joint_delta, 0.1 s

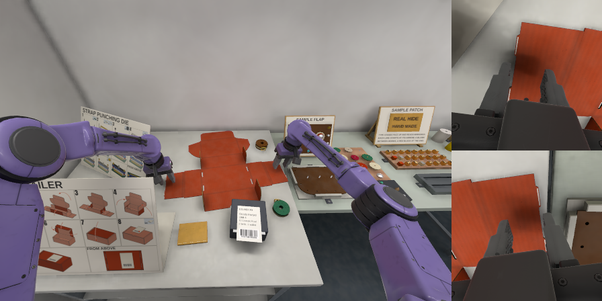R joints 74 31 109 51 -71 -100 41, 670 -274 34, 8 11 -99, 13 -99 -10, 40. L joints 125 11 11 82 -3 -45 27, 601 230 33, 11 -9 -99, 13 -99 11, 40. Torso joints 718. Base. Head -2 42. Camera 134 -2 620, 74 -3 -67, -4 -100 0

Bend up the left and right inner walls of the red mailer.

R486511493515493520496500 L488496498509493525495500 B500500500
